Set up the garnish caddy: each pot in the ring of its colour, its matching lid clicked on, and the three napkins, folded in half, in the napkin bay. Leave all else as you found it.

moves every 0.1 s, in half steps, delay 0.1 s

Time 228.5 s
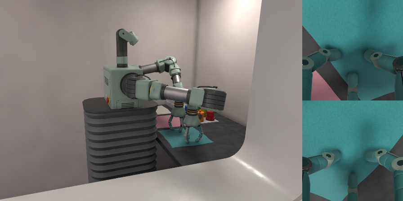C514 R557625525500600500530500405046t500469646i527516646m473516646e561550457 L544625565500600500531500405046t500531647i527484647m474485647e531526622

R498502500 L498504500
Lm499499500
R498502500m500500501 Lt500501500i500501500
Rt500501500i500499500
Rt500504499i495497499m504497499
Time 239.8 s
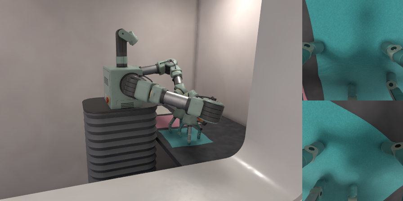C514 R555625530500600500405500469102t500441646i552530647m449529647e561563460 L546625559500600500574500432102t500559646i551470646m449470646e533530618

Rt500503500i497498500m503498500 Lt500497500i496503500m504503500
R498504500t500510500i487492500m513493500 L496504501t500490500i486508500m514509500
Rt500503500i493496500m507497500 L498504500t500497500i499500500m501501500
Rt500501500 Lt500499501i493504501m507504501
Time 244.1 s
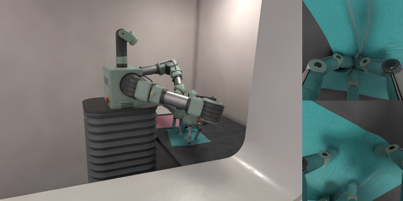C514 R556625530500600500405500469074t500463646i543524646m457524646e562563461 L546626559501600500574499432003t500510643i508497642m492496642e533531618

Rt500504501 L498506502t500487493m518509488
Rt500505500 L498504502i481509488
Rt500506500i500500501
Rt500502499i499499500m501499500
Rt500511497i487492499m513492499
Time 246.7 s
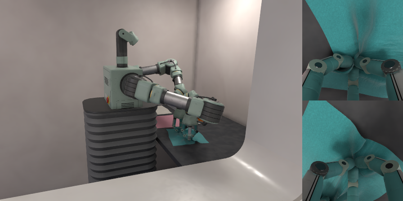C514 R556626530500600500405500469003t500495643i510507643m491507643e561563461 L546626559501600500574499432003t500510643i508497642m492497643e533530618

R498504498
hold
hold
R498506498
hold
R498504498
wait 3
R498500498 L498496502
R498494498 L498490502
R498486500 L498482502
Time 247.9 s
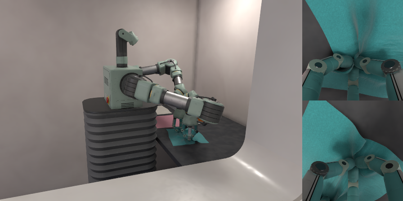C514 R556626530500600500405501469003t500495643i510507643m491507643e561563461 L546626559501600500574499432003t500510643i508497642m492497643e533530618

R496476501 L496474503
R496464503i482488487m518488487 L496464501
R496456503 L496458501
R497448505 L498450500
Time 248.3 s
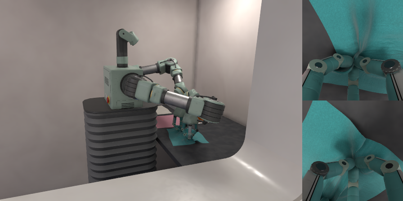C514 R556623530500600500405500469003t500495643i510507643m491507643e562562461 L546623559501600500574500432003t500510643i508497643m492497643e533528618

R499442504 L500444502
R501438504 L503442504
R502438502 L503440504
R502438502 L500440502
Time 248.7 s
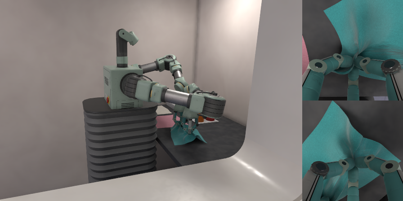C514 R556615531500600500405500469002t500495643i510507643m491507643e563557461 L547614559501600500574499432003t500510643i508497643m492497643e531522619

R500438502 L500438502
R501436504 L500440502
R501436504 L503440504
R503438504 L503440504
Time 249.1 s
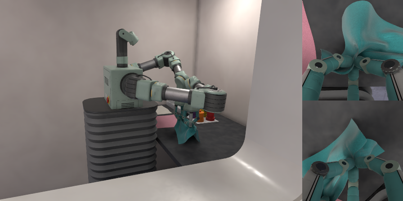C514 R557605531500600500405500469002t500495643i510507643m491507643e564551462 L547605559501600500574499432003t500510643i508497643m492497643e529516620

R502438502 L503438504
R500438502 L502438502
R500438502 L500440502
R500442502 L500444502
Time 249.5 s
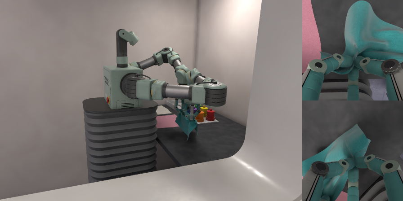C514 R557595531500600500405500469002t500495643i510507643m491507643e564544462 L548595560501600500574499432003t500510643i508497643m492497643e526510621

R500448502 L501450504
R500456502 L501456504
R500462502 L500464502
R500470502 L498472502
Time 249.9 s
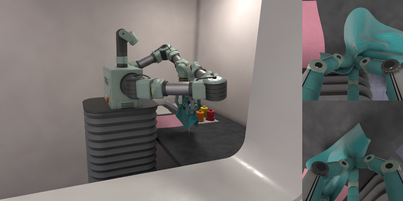C514 R558586531500600500405500469002t500495643i510507643m491507643e564539463 L549587560501600500574499432003t500510643i508497643m492497643e524505622

R498476502 L498478502
hold
hold
hold
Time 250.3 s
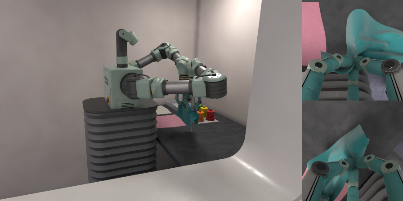C514 R558582532500600500405500469002t500495643i510507643m491507643e564536463 L549583560501600500574499432003t500510643i508497643m492497643e523503622

hold
hold
hold
hold
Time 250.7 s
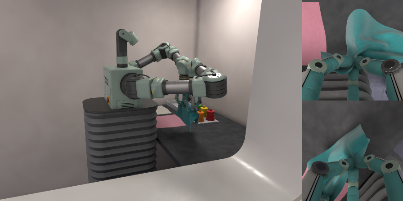C514 R558582532500600500405500469002t500495643i510507643m491507643e564536463 L549583560501600500574499432003t500510643i508497643m492497643e523503622

hold
hold
hold
hold
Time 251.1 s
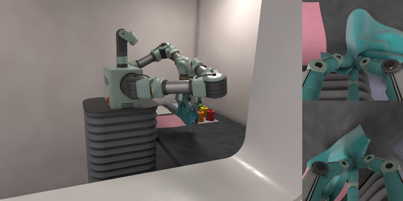C514 R558582532500600500405500469002t500495643i510507643m491507643e564536463 L549583560501600500574499432003t500510643i508497643m492497643e523503622

hold
hold
hold
hold
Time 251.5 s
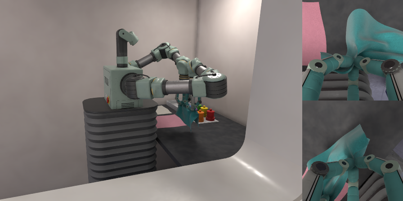C514 R558582532500600500405500469002t500495643i510507643m491507643e564536463 L549583560501600500574499432003t500510643i508497643m492497643e523503622

hold
R498502500 L496502501
R498508500 L496508501
R498516500 L496516503
R496522501 L498522502
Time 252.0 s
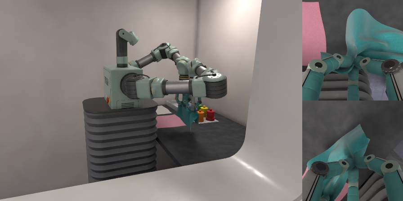C514 R558583532500600500405500469002t500495643i510507643m491507643e564537463 L549583560501600500574499432003t500510643i508497643m492497643e523503622

R496530501 L498530502
R496536501 L496536501
R498538500 L496540501
R498540500 L496542501
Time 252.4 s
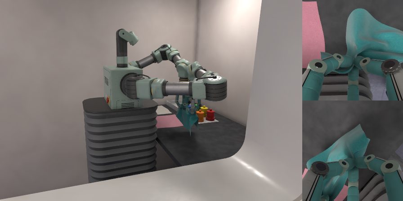C514 R558588532500600500405500469002t500495643i510507643m491507643e564540463 L549588560501600500574500432003t500510643i508497643m492497643e524506622

R496542501 L496542503
R496542503 L496542503
R496542503 L496542503
R498540502 L498540500
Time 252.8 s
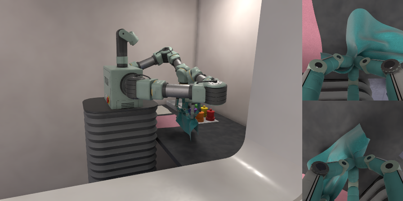C514 R558595532500600500405500469002t500495643i510507643m491507643e564544463 L549595560500600500574500432003t500510643i508497643m492497643e526510621

R498536500 L496536503
R496530501 L496530501
R496524501 L496524501
R496518501 L496518501
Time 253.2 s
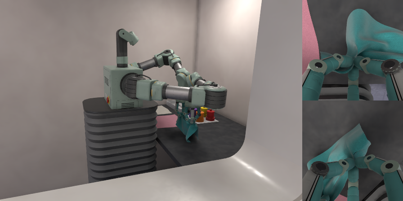C514 R558602532500600500405500469002t500495643i510507643m491507643e564548462 L549602560500600500574500432003t500510643i508497643m492497643e528514621

L496510503
hold
hold
hold
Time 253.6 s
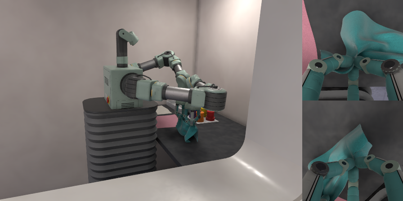C514 R558604532500600500405500469002t500495643i510507643m491507643e564550462 L549605560501600500574500432003t500510643i508497643m492497643e529516621

hold
R498502500 L498502500
R498508500 L498508500
R498516500 L498516500
R496520501 L496520503
R496524501 L496524503
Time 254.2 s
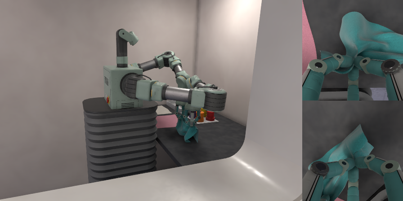C514 R558606532500600500405500469002t500495643i510507643m491507643e564551462 L549606560501600500574500432003t500510643i508497643m492497643e529517621

R496524503 L496526503
R498526502 L496526503
R498524502 L498526502
R498522500 L498522500
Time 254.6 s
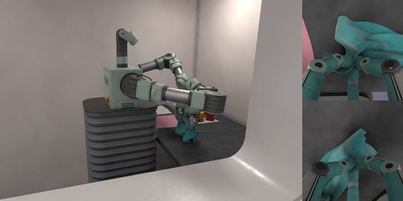C514 R558610532500600500405500469002t500495643i510507643m491507643e564554462 L549611560500600500574500432003t500510643i508497643m492497643e530520620

R498516500 L498516500
hold
R496502501
L496500503
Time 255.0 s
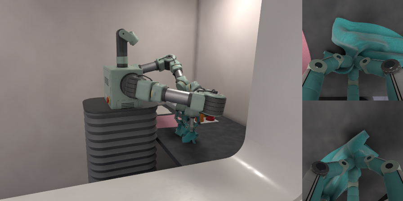C514 R558614532500600500405500469002t500495643i510507643m491507643e563556462 L549614560501600500574500432003t500510643i508497643m492497643e531523620

hold
hold
hold
R503498504 L503498504
R511498504 L509498505
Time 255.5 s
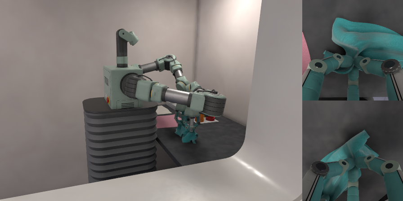C514 R558614532500600500405500469002t500495643i510507643m491507643e563556462 L549614560501600500574499432003t500510643i508497643m492497643e531523620

R520498509 L520498509
R528498510 L528498512
R539498515 L539498515
R545500516 L545500518
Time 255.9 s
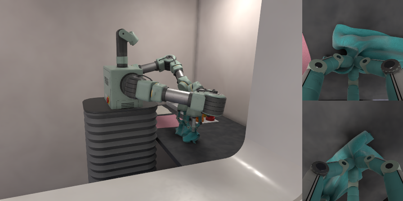C514 R562614533500600500405500469002t500495643i510507643m491507643e564556463 L553614561500600500574500432003t500510643i508497643m492497643e531523620

R551502519 L549502519
R551504519 L551504519
R551506519 L551506519
R551508519 L551508519
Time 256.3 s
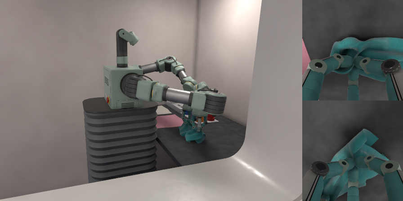C514 R571615536500600500405500469002t500495643i510507643m491507643e565555465 L562615564500600500574500432003t500510643i508497643m492497643e532525620

R551512519 L549512519
R551514519 L549514519
R549514517 L549514519
R549514517 L549514519
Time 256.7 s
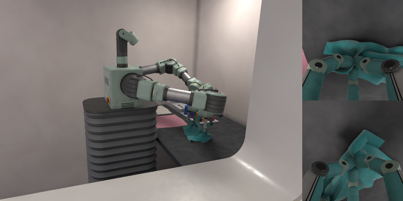C514 R580617539500600500405500469002t500495643i510507643m491507643e566556469 L570617567500600500574500432003t500510643i508497643m492497643e533529619

R549514517 L549514519
R549514517 L549514519
R543514516 L543514516
R537512515 L537510515
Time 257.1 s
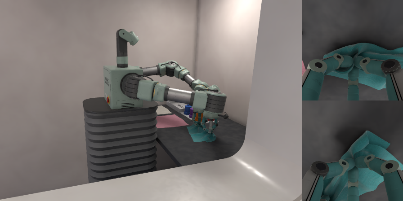C514 R588620541500600500405500469002t500495643i510507643m491507643e568556473 L579620569500600500574500432003t500510643i508497643m492497643e534533617

R528508510 L528508512
R522504509 L520504509
L511502506
R505500503
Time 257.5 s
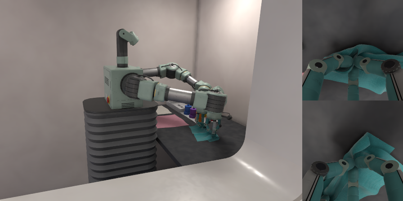C514 R593622543500600500405500469002t500495643i510507643m491507643e568557477 L584622571500600500574500432003t500510643i508497643m492497643e534536615

hold
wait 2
Rm517489488 Lm519509487
Rt500504496i491493494m508494494 Lt500496497i490504494m509504494
Rt500482502i509504501m490504501 Lt500514502i510492502m490493502
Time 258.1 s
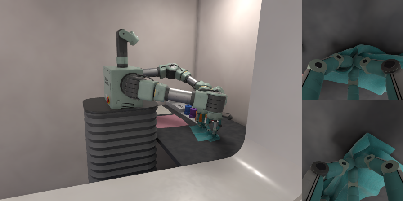C514 R594622543500600500405500469002t500495643i510507643m491507643e569557477 L585622571501600500574500432003t500510643i508497643m492497643e535537614

Rt500473503i523512504m477512504 Lt500527503i524484504m476485504
Rt500467503i526515504m474515504 Lt500529503i527482504m473482504
Rt500479502i519511503m481511503 Lt500518502i520488503m480488503
Rt500490500i508504500m492505500 Li509495500m491494500
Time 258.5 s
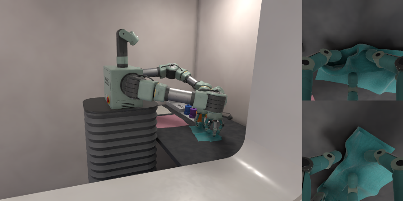C514 R594622543500600500405500469052t500466647i529517647m471517646e568557477 L585622571501600500574500432053t500536646i529483646m471483646e535537615

Ri502501500m498501500 Lt500501500i502499500
hold
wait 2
R496486501 L496488501
R496476501 L496480501
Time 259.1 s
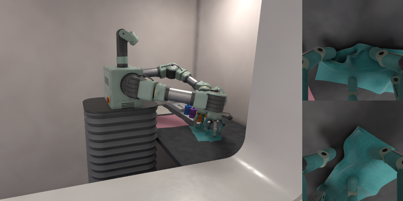C514 R594622543500600500405500469062t500461646i534519647m466519646e568557477 L585622571501600500574500432063t500539646i534480646m466480646e535537615

R496460501 L496466501m500501500
R496448499 L496456503
R495434493500496500500 L495442505500502500500
R491428481500490500500 L493434507500506500500
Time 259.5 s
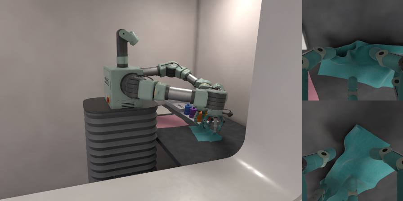C514 R594616543500600500405500469062t500461646i534519647m466519646e569554477 L585617571501600500574499432063t500539646i534480647m466481646e534534615

R486432462500482500500 L488432518500514500500
R480442444500474500500 L480438529500524500500
R476454431498468500500 L474446540500532500500
R475460427498466500500 L472454545500536500500
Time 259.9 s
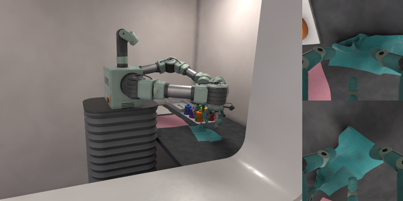C514 R592606536500600500409501459062t500461646i534519647m466519646e568547471 L583607574501600500567500426062t500539646i534480646m466481646e532527618

R476466433498468500500 L474462542500534502500
R479470442500472502500 L477468538500530502500
R483476454500478500500 L480474529500524502500
R487482466500484500500 L485480522500518500500
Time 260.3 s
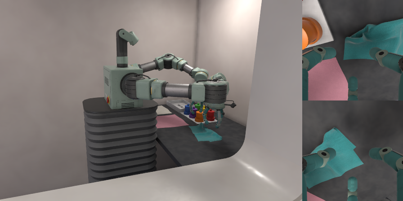C514 R589601525500600500417500444062t500461646i534519647m466519646e563543461 L580601581500600500552500415062t500539646i534480646m466481646e529521625

L490488514
R495494491 L493494509500506500500
R496496499
hold
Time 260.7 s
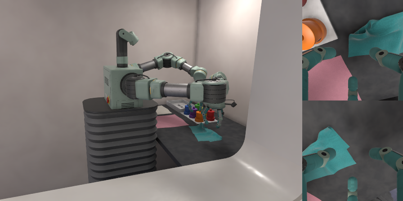C514 R587599522500600500421500439062t500461646i534519647m466519646e561541456 L578599583500600500546500411062t500539646i534480647m466481646e528519628

hold
R494500503t500504500i496498500m503498500 L496498501500494500500t500496500i497502500m503501500
R490504503t500510500m509495500 L494500503500490500500i496502500m504502500
R485510506500498500500t500507500i496498500m504498500 L492502503500482500500t500495500i496502500
R479516509t500505500i496497500m504498500 L491504505500476500500t500495500i496502500m504502500
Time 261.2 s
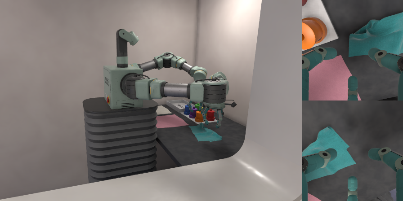C514 R587600522500600500421500439055t500465646i531518647m469518646e561542456 L578599583500600500548500412058t500537646i532482646m468482646e528519628

R473522510t500503500i496497500m503498500 L489506508500468500500t500496500i496502500m504502500
R470526513t500502500i496498500 L485508510500462500500t500497500i497502500
R468530513t500503499i497498499m504498499 L485508510500458498500t500498499i497502499m503502499
R466532513t500508498i491495497m509495497 L485510510500458498500t500492498i490506497m510505497
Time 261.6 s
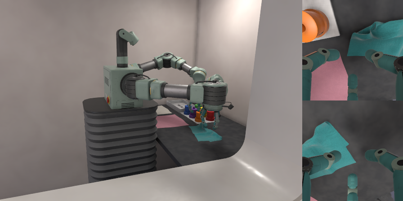C514 R584603523500600500421500439044t500471646i527515646m474515646e561544456 L577601584500600500562500421048t500532646i528484646m472484646e527519630

R468532513t500501500i498499500m502499500 L483520511500460500500t500499500i498501500m502501500
R470532513500498502500t500504499i494497498m505497498 L482530513500466500500t500495499i494504498m506503498
R473536510t500495502i503502502m496502502 L482544513500476500500t500504502i505498502m496498502
R477538509 L484554513t500503501i504498501
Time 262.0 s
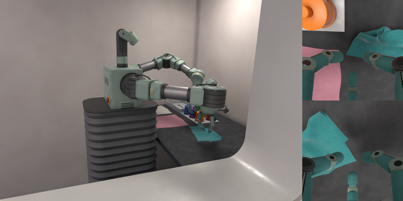C514 R579609525500600500421500438034t500474645i522513645m479512645e561548457 L575604586500600500578500438038t500528645i522487645m477487645e527521632

R485542506t500496501 L485560508
R490542503 L489562506e510538499
R494540501m499501500 L492556503
R496534501 L494550501
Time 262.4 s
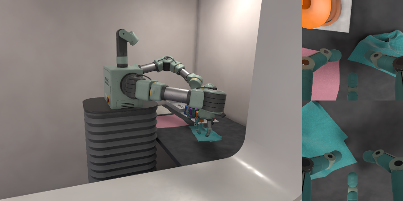C514 R576616526499600500422499438041t500471647i524514647m476514647e562552458 L573614587500600500582500442044t500530647i526485646m474485646e528526634

R496526501 L496538501
R496518501 L496528501
hold
hold
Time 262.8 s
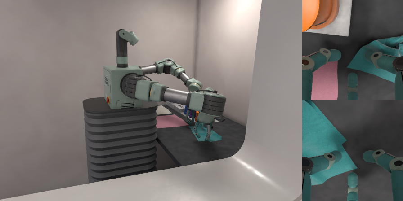C514 R576621526499600500422499438041t500471646i524514647m475515647e561555458 L573621587500600500582500442045t500531647i526485646m474485647e529530633

hold
hold
R498502502t500501500m501499500 L496502501t500498499i498501499m503501499
R500504502500500498500 L496504501t500492498i490505497m510506497
R501506504 L494508501t500498499i497501499m503502499
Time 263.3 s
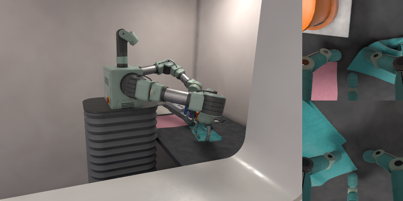C514 R576622526499600500422500438041t500471646i524514647m475514647e561555458 L573622587500600500581500442043t500530646i525486646m475485646e529531633

R500506502 L494508501t500492497i489506496m511506496
R500504502 Lt500500501i500500501m501500501
Lt500494499i494504498m507504498
Lt500504502i506497503m493496503
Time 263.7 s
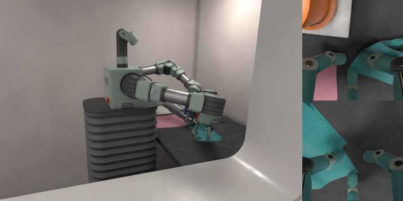C514 R577624527500600500422500438040t500472646i524514647m476514647e561556458 L572624587500600500581500442027t500524645i518489644m483490644e529532633

hold
Lt500505502
Li503498501
hold
